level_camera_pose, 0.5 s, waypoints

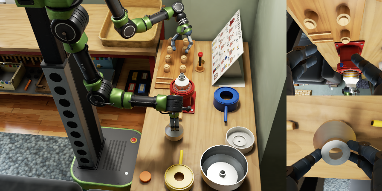R 42 1346 1094, 0 100 -1, 3 -1 -100, 39, tips 0 -27 144, 12 29 146, -12 29 146. L 115 1278 1608, -24 81 -54, 91 0 -41, 59, tips 0 39 145, 12 -37 147, -12 -38 147. Base. Camera 2190, -6 72 70, 100 9 0
R510836523500600499503499400039t500500500i500500500m500500500 L529820652476581446591500459059t500500500i500500500m500500500 B500500500

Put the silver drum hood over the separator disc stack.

R517798549500600499512499401025t500519494i500482495m500482495
